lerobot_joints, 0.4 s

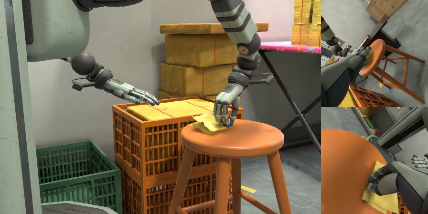R joints 99 26 -6 60 -21 -73 -155, 442 -379 467, 2 -1 -100, -83 56 -2, 4, tips 13 31 105, 18 48 105, 3 48 105, -11 48 102. L joints 71 23 75 115 21 23 -108, 328 -109 500, 7 -23 -97, -10 97 -24, 25, tips 47 -87 62, 22 -121 81, 4 -129 86, -15 -122 81. Torso joints 410. Camera -587 -531 748, 92 33 -22, 33 -94 -2
{"right_j1.pos": 99.4, "right_j2.pos": 26.1, "right_j3.pos": -6.4, "right_j4.pos": 60.1, "right_j5.pos": -21.3, "right_j6.pos": -72.6, "right_j7.pos": -154.9, "right_grip.pos": 5, "right_thumb_x.pos": 12.8, "right_thumb_y.pos": 31.2, "right_thumb_z.pos": 104.6, "right_index_x.pos": 17.6, "right_index_y.pos": 47.7, "right_index_z.pos": 105.2, "right_middle_x.pos": 3.4, "right_middle_y.pos": 48.0, "right_middle_z.pos": 105.0, "right_ring_x.pos": -10.9, "right_ring_y.pos": 48.4, "right_ring_z.pos": 102.3, "left_j1.pos": 70.9, "left_j2.pos": 23.1, "left_j3.pos": 75.4, "left_j4.pos": 115.0, "left_j5.pos": 21.1, "left_j6.pos": 22.8, "left_j7.pos": -107.7, "left_grip.pos": 30, "left_thumb_x.pos": 46.8, "left_thumb_y.pos": -87.5, "left_thumb_z.pos": 62.3, "left_index_x.pos": 22.3, "left_index_y.pos": -120.7, "left_index_z.pos": 81.0, "left_middle_x.pos": 3.8, "left_middle_y.pos": -128.6, "left_middle_z.pos": 85.6, "left_ring_x.pos": -14.6, "left_ring_y.pos": -121.7, "left_ring_z.pos": 81.2, "t1.pos": 410.0}

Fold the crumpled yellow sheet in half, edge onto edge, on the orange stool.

{"right_j1.pos": 98.3, "right_j2.pos": 26.4, "right_j3.pos": -6.3, "right_j4.pos": 59.3, "right_j5.pos": -21.4, "right_j6.pos": -72.5, "right_j7.pos": -155.1, "right_grip.pos": 5, "right_thumb_x.pos": 12.9, "right_thumb_y.pos": 31.2, "right_thumb_z.pos": 104.7, "right_index_x.pos": 17.6, "right_index_y.pos": 47.8, "right_index_z.pos": 104.9, "right_middle_x.pos": 3.4, "right_middle_y.pos": 47.3, "right_middle_z.pos": 105.4, "right_ring_x.pos": -11.0, "right_ring_y.pos": 49.1, "right_ring_z.pos": 102.3, "left_j1.pos": 70.9, "left_j2.pos": 23.1, "left_j3.pos": 75.4, "left_j4.pos": 114.9, "left_j5.pos": 21.1, "left_j6.pos": 22.8, "left_j7.pos": -107.7, "left_grip.pos": 30, "left_thumb_x.pos": 47.1, "left_thumb_y.pos": -87.0, "left_thumb_z.pos": 62.3, "left_index_x.pos": 22.4, "left_index_y.pos": -120.6, "left_index_z.pos": 80.8, "left_middle_x.pos": 3.8, "left_middle_y.pos": -129.1, "left_middle_z.pos": 85.3, "left_ring_x.pos": -14.7, "left_ring_y.pos": -122.3, "left_ring_z.pos": 80.6, "t1.pos": 409.9}
